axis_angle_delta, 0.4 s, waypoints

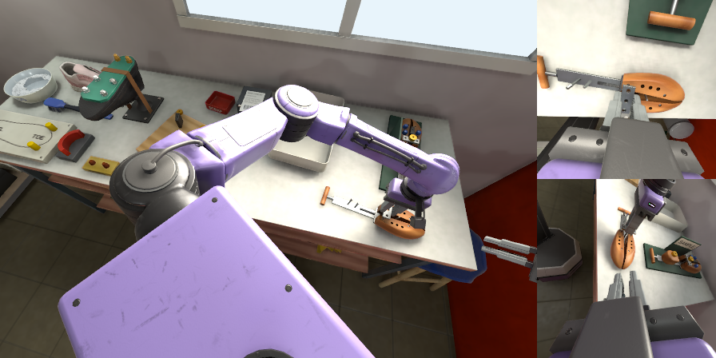R 584 -223 135, -14 81 -56, 70 48 53, 14. L 524 -9 71, 0 0 -100, 42 -91 0, 20. Base. Head 48 61. Camera 94 49 699, 32 36 -88, 75 -66 0

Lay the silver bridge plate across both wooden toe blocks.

right position: 0.0 0.0 0.0
left position: 0.0 0.0 -1.0; rotation: 0.13 -0.09 0.99 0.1; gripper: 0.0
base: 0.0 0.0 0.0
head: -0.1 0.0
